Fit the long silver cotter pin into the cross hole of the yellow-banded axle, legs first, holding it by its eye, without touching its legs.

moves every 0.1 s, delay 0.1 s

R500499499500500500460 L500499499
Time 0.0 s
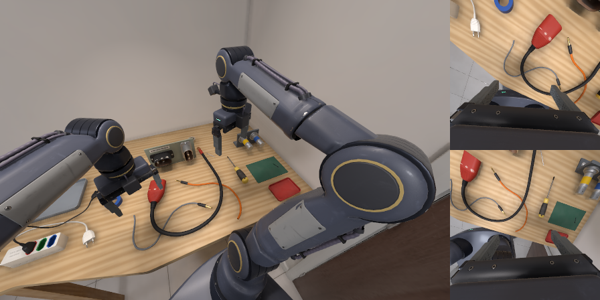C544 R507581338500600500570500571110e548540273 L439604303500600500570500571110e433540225

R499501501501504501460
R498505505502509503460
R496510509502516504500
R494513513502522506500
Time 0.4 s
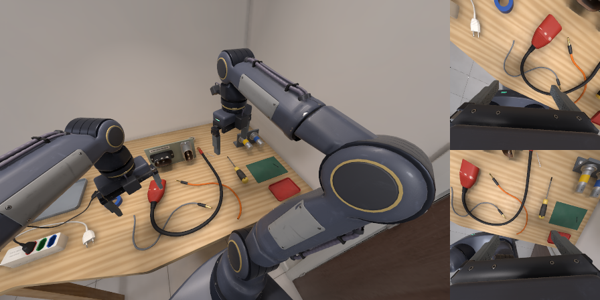C544 R507583340497600502577501564107e547540273 L439604303500600500570500571110e433540225

R493515517502526508460
R493516518502528509465
R492518518502530510500
R492517518501529510500
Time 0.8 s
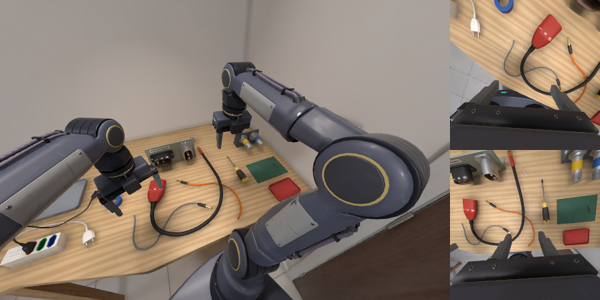C544 R504590347488599507595510530050e546539273 L439604303500600500570500571110e433540225

R493517518500529511500
R493516518500528511500
R492516518499528511500
R492517519497528512500
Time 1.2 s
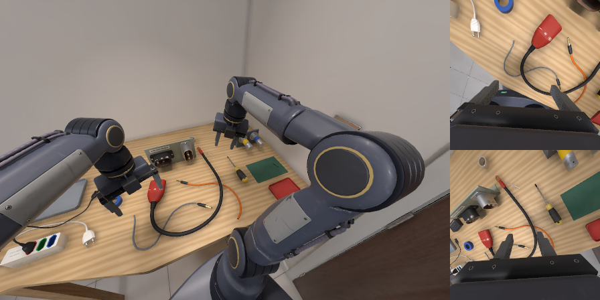C544 R500599357476596515595527482050e544539275 L439604303500600500570500571110e433540225

R493517519497528513500
R493516518496528513500
R493516517495527513500
R493516518495527514500
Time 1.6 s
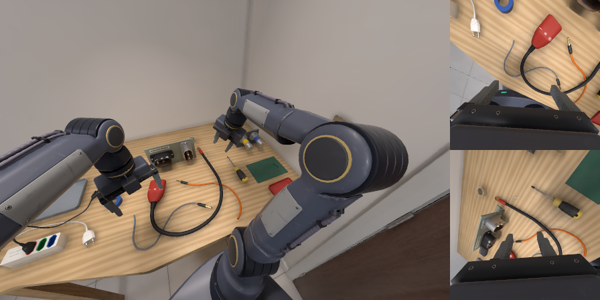C544 R497606364466592521576539448050e542538279 L439604303500600500570500571110e433540225

R493516518495526514500
R493515518494525515500
R492516518492525516500
R492516518491525516500
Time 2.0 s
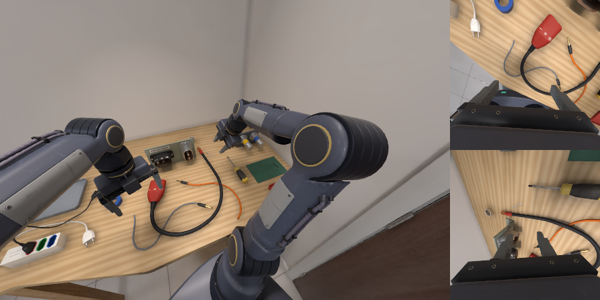C544 R494613373456586528540546421050e541539284 L439604303500600500570500571110e433540225

R493515518491524515500
R493515518491524516500
R493516518490523517500
R493516518490522518500
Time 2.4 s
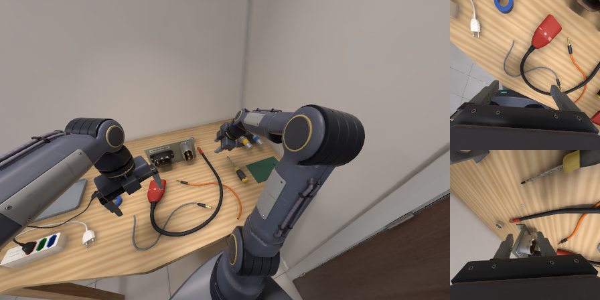C544 R490621383446577534493536407050e540541295 L439604303500600500570500571110e433540225

R493515518489522518500
R494514517489520517500 L500500498
R494513515490518515500
R495511512491515513500
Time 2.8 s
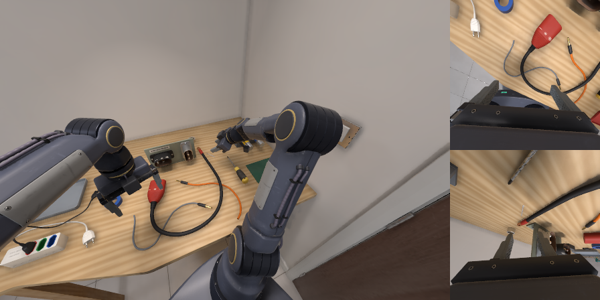C544 R488628390439570539461517409050e540543302 L439604302500600500570500571110e433540224

R496507509493511511500
R497505507495508508500
R498503503497505505500
hold
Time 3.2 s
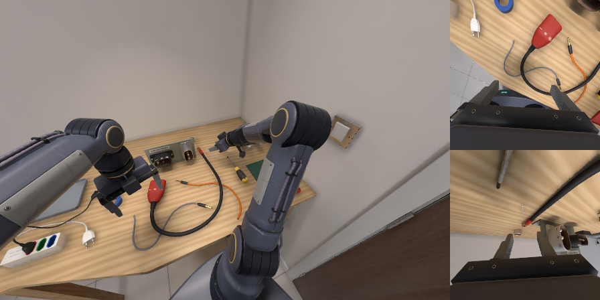C544 R486631394436565542446501416050e540546309 L439604302500600500570500571110e433540224

R500499499
hold
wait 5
R500498498
R500497497
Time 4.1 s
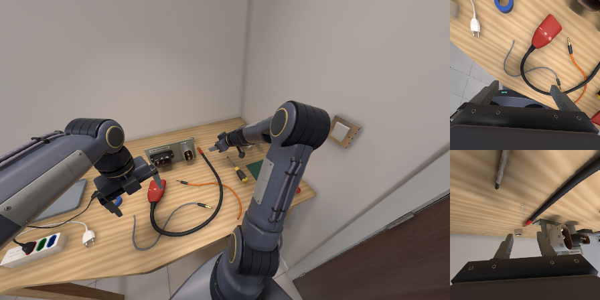C544 R486631394436564542446500416050e540546309 L439604302500600500570500571110e433540224

hold
hold
hold
R499510500500500500470
R499521501
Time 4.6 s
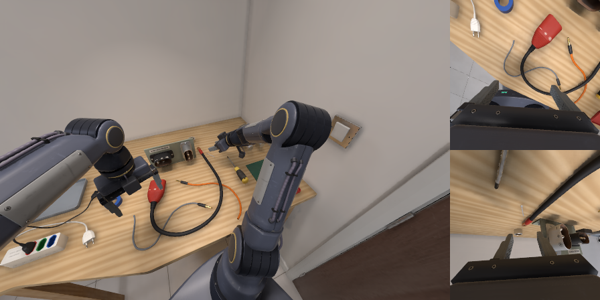C544 R486631394436564542446500416050e540546309 L439604302500600500570500571110e433540224

R499527501499499500500e505512520
R499526501
R500523500
R499517498
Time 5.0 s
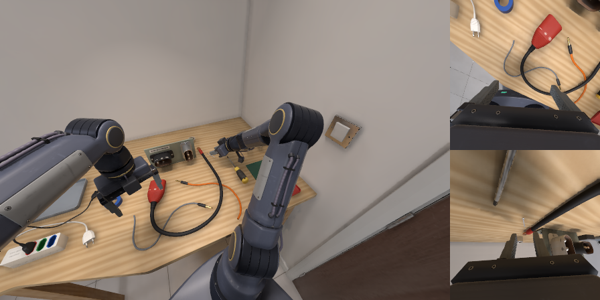C544 R486643395435565541446499416020e541551318 L439605302500600500570500571110e433540224

R500509498
hold
R500499499
R500499499
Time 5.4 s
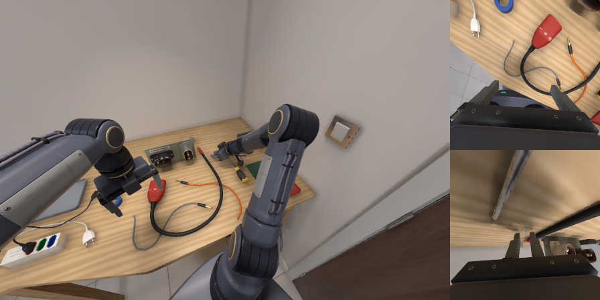C544 R486647395435565541446499416020e542552319 L439605302500600500570500571110e433540224

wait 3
R500501499501500500500
R500504500
R500504500
R500502499
